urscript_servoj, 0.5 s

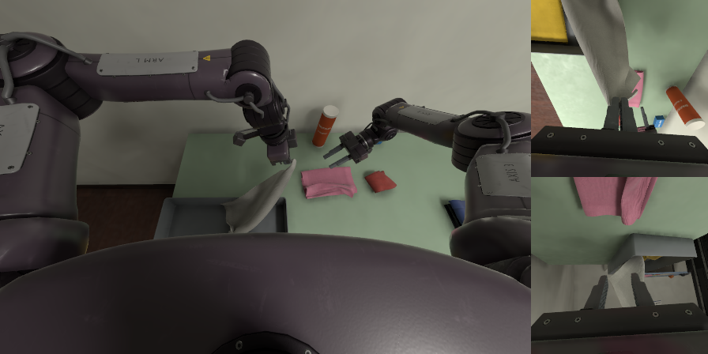R joints 80 38 -122 48 -61 75 -7, 498 -250 190, -29 80 -53, -94 -34 0, 36. L joints 97 20 -93 108 -69 2 88, 414 -64 330, 6 -31 -95, 100 0 7, 2. Torso joints 861. Base. Head 0 62. Camera 122 -2 772, 47 0 -89, 0 -100 0
servoj([1.3886, 0.6631, -2.1238, 0.8357, -1.0662, 1.3150, -0.1263]) # right
rq_move(171) # right
servoj([1.6853, 0.3551, -1.6276, 1.8932, -1.1974, 0.0364, 1.5444]) # left
rq_move(250) # left
set_torso([0.861])
set_base([0.000, 0.000, 0.0000])
set_head([0.0008, 1.0822])

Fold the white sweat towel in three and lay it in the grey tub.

servoj([1.4191, 0.5725, -2.1850, 0.8342, -1.0470, 1.3566, -0.1244]) # right
rq_move(164) # right
servoj([1.6851, 0.3558, -1.6271, 1.8930, -1.1973, 0.0377, 1.5448]) # left
rq_move(255) # left
